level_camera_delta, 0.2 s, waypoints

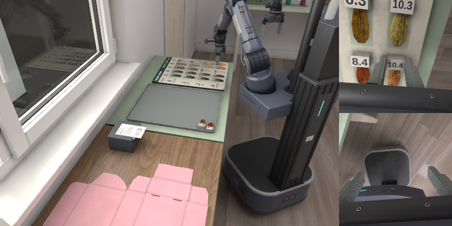R 628 574 1679, 0 100 0, 94 0 35, 110. L 322 787 1718, 0 100 1, 23 0 97, 29. Base. Camera 815, 0 58 82, 100 0 0

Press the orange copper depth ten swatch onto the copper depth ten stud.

R500500500500500500500 L500502500499500500515 B500500500
